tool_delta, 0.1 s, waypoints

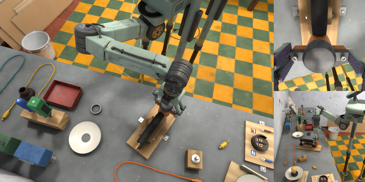R 128 691 293, 0 100 0, -79 0 61, 102. Base. Camera 824, 0 89 47, 100 0 0

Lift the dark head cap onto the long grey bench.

R499500478500500500490 B500500500
